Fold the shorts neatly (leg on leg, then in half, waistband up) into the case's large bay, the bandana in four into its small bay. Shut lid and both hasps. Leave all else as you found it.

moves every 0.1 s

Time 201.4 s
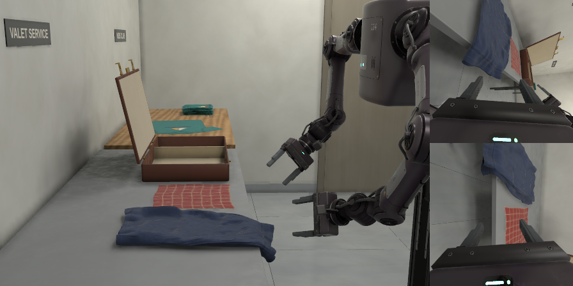C512 R552617653427562473438422490080e616513714 L555625574433534566504413549080e605549475

R501516469498501513500 L499511493509486502500
R501516469498501512500 L499511493509487502500
R502516469498501512500 L499511493509487502500
R502515470499501512500 L499510493509487502500
R502515471499501511500 L499510493509487502500
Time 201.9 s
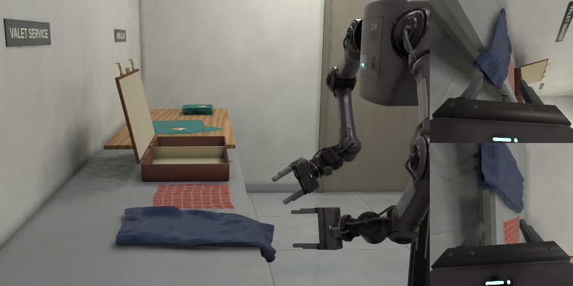C512 R553627637414543473457410493080e618541702 L554632570417521552497406533080e613561487

R502514472498501511500 L499510493508488502500
R502514474498501510500 L500510494508488502500
R502513475499501510500 L499509494508488502500
R501512475499501510500 L500508494507489502500e520512528
R502512476499500509500 L500508494506490502500e522510528
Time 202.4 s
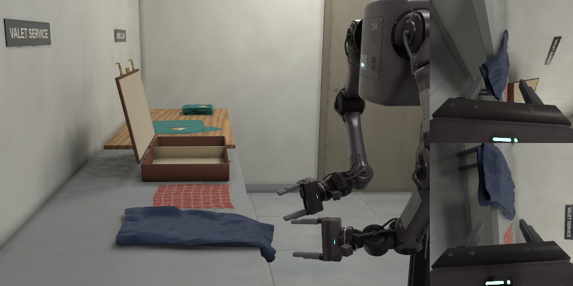C512 R553635622407524473476403497080e622560684 L553637567407511534495402517080e623569502

R501511478499500508500e511521465 L500508494506491502500e521508529
R501510481499501508500e515518464 L500508495506491501500e517506529
R503510482499501507500e514516463 L500507495506492501500e514505529
R503509483499500506500e512512464 L500506495505492501500e511503528
R502508485499500505500e510510465 L501506496504493501500e508502526
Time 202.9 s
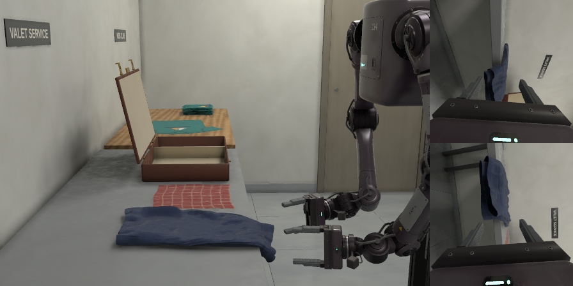C512 R554640611404509473491400499080e629569664 L553641564402505519496400505080e632572518

R501507488499501505500e507508468 L501505497504494501500e505502523
R501505490499501504500e504506472 L500504497503495501500e503501519
R502503494e502502484 L500502498502498500500e501500511
R501501498e500500495 Le500499503
L501499500500500500500
